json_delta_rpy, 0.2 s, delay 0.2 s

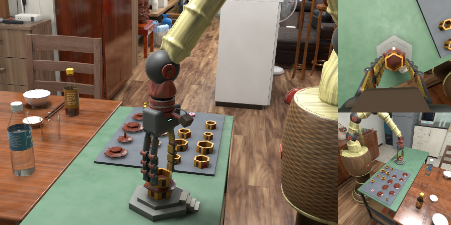R 531 338 101, 0 0 -100, -49 -87 0, 65. Base. Camera 337 1301 649, 17 -92 -37, -98 -19 2

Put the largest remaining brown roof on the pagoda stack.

{"arm": {"position": {"x": 11.3, "y": -25.2, "z": 7.9}, "rotation": {"roll": 0.1, "pitch": 0.4, "yaw": 0.0}, "grip": 0.43}}
